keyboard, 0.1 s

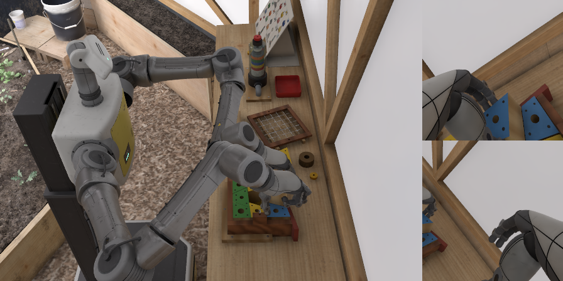R 114 926 731, 0 100 0, 95 0 32, 66, tips 12 10 134, 25 92 135, 7 92 135, -11 43 71. L 128 1115 968, 1 100 0, -100 1 -8, 52, tips 12 -12 134, 26 -81 135, 7 -79 135, -12 -47 60. Base. Camera 1268, -5 69 73, 100 7 0

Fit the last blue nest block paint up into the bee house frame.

L> f2 x15
